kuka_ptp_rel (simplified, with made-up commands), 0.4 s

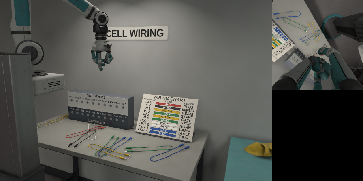R joints 42 -9 132 1 57 -136, 317 -227 517, 2 0 -100, -6 100 0, 20, tips 0 28 99, 13 -4 147, -7 -10 122, -9 11 146, -26 -8 109. Torso joints 953. Base. Camera -705 -906 643, 89 41 -20, 42 -91 1

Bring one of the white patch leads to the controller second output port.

PTP_REL {A1 -10.93, A2 7.61, A3 3.16, A4 5.53, A5 -18.36, A6 -2.47}
GRIP(22.5)
